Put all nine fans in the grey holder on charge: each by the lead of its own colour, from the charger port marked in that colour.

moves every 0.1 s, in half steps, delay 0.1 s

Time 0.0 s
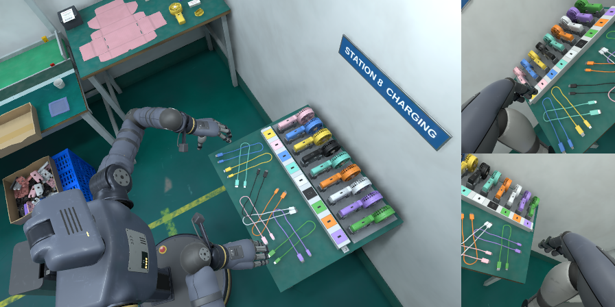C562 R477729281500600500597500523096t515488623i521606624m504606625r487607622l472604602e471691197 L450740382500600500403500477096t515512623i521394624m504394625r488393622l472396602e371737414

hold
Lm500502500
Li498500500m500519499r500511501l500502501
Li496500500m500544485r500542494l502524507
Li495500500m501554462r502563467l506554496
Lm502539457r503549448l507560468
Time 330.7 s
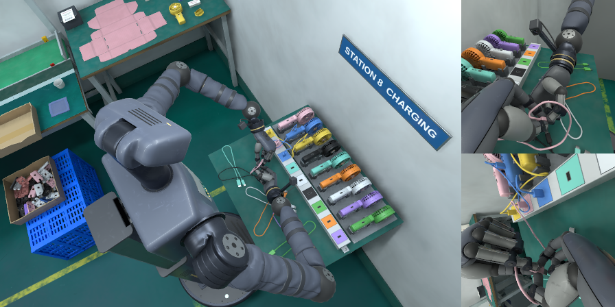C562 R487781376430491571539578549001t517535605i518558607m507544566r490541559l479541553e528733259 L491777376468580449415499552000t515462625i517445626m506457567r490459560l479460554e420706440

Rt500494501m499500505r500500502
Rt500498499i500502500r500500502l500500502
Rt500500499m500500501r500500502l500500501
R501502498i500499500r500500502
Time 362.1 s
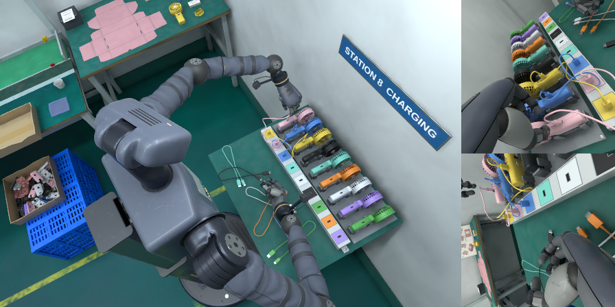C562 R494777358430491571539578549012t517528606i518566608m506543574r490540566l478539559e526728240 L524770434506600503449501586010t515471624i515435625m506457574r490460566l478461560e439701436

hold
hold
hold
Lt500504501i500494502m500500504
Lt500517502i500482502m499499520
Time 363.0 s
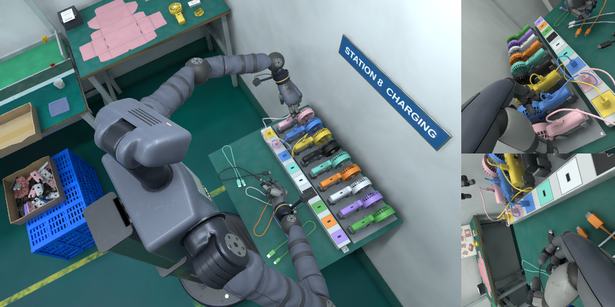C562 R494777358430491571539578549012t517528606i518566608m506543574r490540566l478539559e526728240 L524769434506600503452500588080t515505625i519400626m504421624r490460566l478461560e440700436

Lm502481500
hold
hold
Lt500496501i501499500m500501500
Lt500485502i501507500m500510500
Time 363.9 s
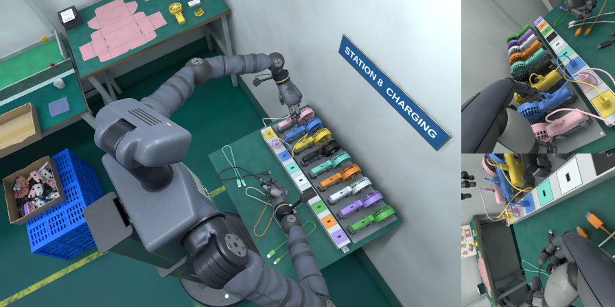C562 R494777358430491571539578549012t517528606i518566608m506543574r490540566l478539559e526728240 L524769434506600503452500588074t515496625i524408626m506406626r490460566l478461560e440700436

Lt500486500i500511500m500512500
Lt500489500i500510500m500512500
Lt500491500i500512500m500512500
Lt500491500i500513500m500513500
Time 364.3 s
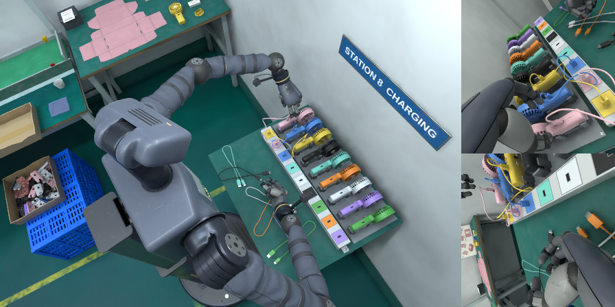C562 R494777358430491571539578549012t517528606i518566608m506543574r490540566l478539559e526728240 L524769434506600503452500588045t515481625i524421626m506421626r490460566l478461560e441700436

Lt500500499i500502499m500502499
Lt501492498i499505499m500505498r500499499l501499499
Lt500497500i500505500m500505500r500499500l501500500
Li500504500m500504500r500500501
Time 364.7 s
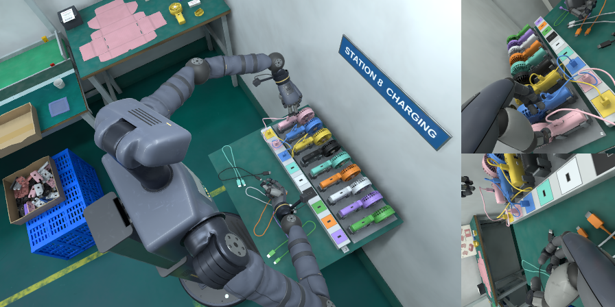C562 R494777358430491571539578549012t517528606i518566608m506543574r490540566l478539559e526728240 L524769434506600503452500588029t515474624i523431625m506430625r490460565l479461559e441700436

Lt500502501i501500500m500499501
Lt501490498i499505499m500504499r500500499l500500499
Lt500499500i500501500m501500500r499500500l499500500
Lt501491498i499505499m500505499r500500499l500500499
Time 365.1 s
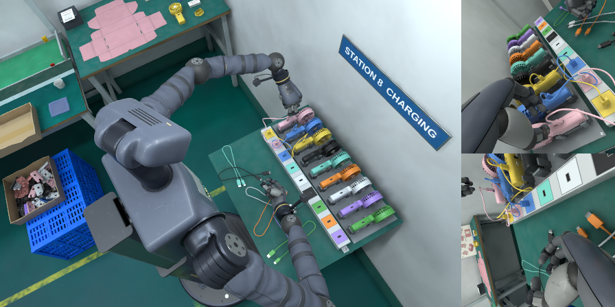C562 R494777358430491571539578549012t517528606i518566608m506543574r490540566l478539559e526728240 L524769434506600503452500588016t515467624i523437625m506436625r490460565l479461559e441700436

Lt499504501i501498501m500500501r500500501l500500501
hold
L501502498
Lt500502500
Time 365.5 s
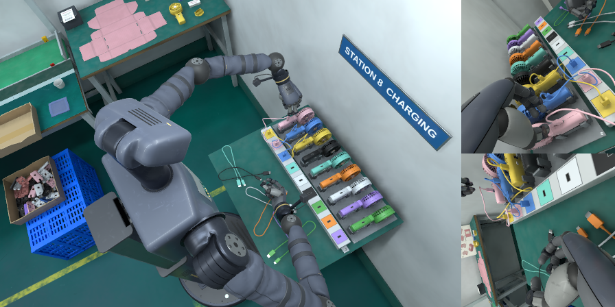C562 R494777358430491571539578549012t517528606i518566608m506543574r490540566l478539559e526728240 L524769434506600503452500588019t515470624i524436626m506436626r490460566l479461560e441700436

hold
hold
L500502500
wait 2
L500500500
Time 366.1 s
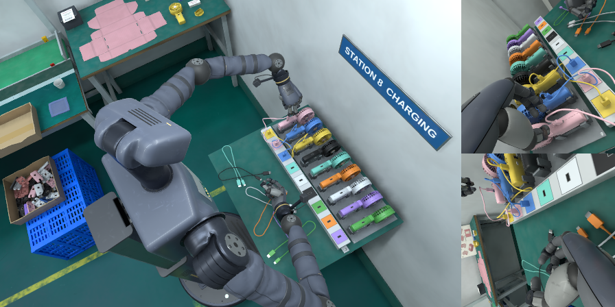C562 R494777358430491571539578549012t517528606i518566608m506543574r490540566l478539559e526728240 L525770434506600503452500588020t515471624i524436626m506436626r490460566l479461560e441700435

L500502500
hold
hold
L500500500
L500502500
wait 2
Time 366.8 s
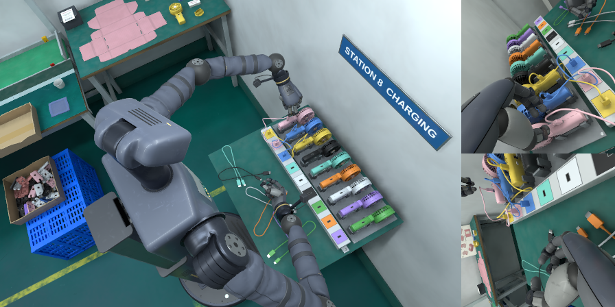C562 R494777358430491571539578549012t517528606i518566608m506543574r490540566l478539559e526728240 L525770434506600503452500588020t515471624i524436626m506436626r490460566l479461560e441700435

L501500498
hold
hold
L500502500
hold
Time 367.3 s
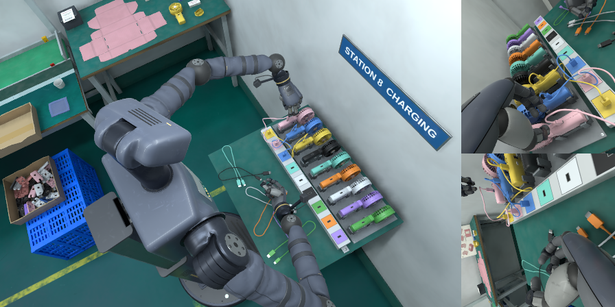C562 R494777358430491571539578549012t517528606i518566608m506543574r490540566l478539559e526728240 L525770434506600503452500588020t515471624i524436626m506436626r490460566l479461560e441700435

hold
L501512498500502500500
L502526496499504502500
L502532496499504502500
